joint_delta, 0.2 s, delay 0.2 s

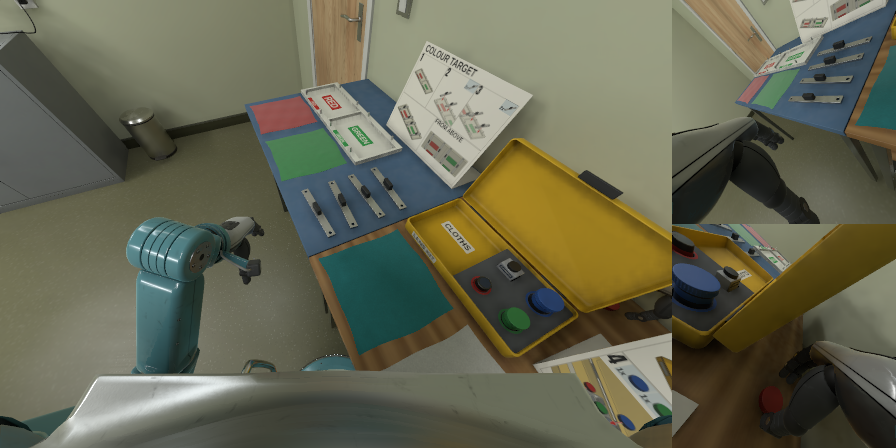R joints 9 100 -65 74 20 32 68, 292 -653 33, 0 0 -100, 98 18 0, 56, tips 15 12 124, 21 82 125, 4 82 125. L joints 7 9 -15 144 -1 -109 17, 370 184 112, -4 0 -100, -100 0 4, 96, tips 15 12 123, 21 -106 124, 4 -106 125. Torso joints 312. Base. Head 0 55. Camera 139 0 557, 57 0 -82, 0 -100 0

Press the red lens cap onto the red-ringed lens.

R498492504490492505501501t500500500i500499500m500500500 B500500500 E500500
